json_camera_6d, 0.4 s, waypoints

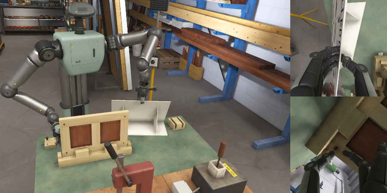R -491 289 1456, 53 61 -59, 69 -71 -11, 19, tips 0 -19 145, 23 97 134, 0 18 146, -23 96 135. L -24 34 1678, -9 71 70, 6 71 -71, 0, tips 0 8 145, 23 -7 146, 0 -7 146, -23 -7 146. Base. Camera 1033, 7 -89 -44
{"right": {"position": [-0.491, 0.289, 1.456], "rotation": [0.487, 0.351, 0.800, 0.692, -0.714, -0.108], "gripper": 0.019, "thumb": [0.000, -0.019, 0.145], "index": [0.023, 0.097, 0.134], "middle": [0.000, 0.018, 0.146], "ring": [-0.023, 0.096, 0.135]}, "left": {"position": [-0.024, 0.034, 1.678], "rotation": [0.994, 0.028, 0.107, 0.056, 0.706, -0.706], "gripper": 0.000, "thumb": [0.000, 0.008, 0.145], "index": [0.023, -0.007, 0.146], "middle": [0.000, -0.007, 0.146], "ring": [-0.023, -0.007, 0.146]}, "base": [0.000, 0.000, 0.000]}

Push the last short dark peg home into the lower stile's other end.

{"right": {"position": [-0.500, 0.260, 1.465], "rotation": [0.484, 0.081, 0.871, 0.680, -0.661, -0.316], "gripper": 0.028, "thumb": [0.000, -0.024, 0.145], "index": [0.023, 0.103, 0.129], "middle": [0.000, 0.021, 0.146], "ring": [-0.023, 0.103, 0.129]}, "left": {"position": [-0.025, 0.033, 1.679], "rotation": [0.994, 0.027, 0.106, 0.057, 0.702, -0.710], "gripper": 0.000, "thumb": [0.000, -0.014, 0.131], "index": [0.023, 0.005, 0.140], "middle": [0.000, 0.004, 0.141], "ring": [-0.023, 0.004, 0.141]}, "base": [-0.001, 0.000, 0.000]}
